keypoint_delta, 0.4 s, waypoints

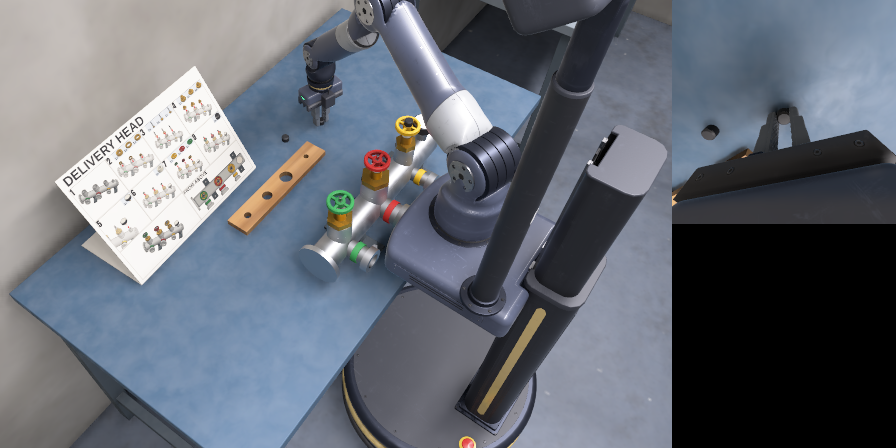R -21 1209 1221, 0 100 0, 80 0 60, 18. Base. Camera 2026, 1 81 58, 100 -2 0

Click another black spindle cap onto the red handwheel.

R537391402518499511486499492 B500500500
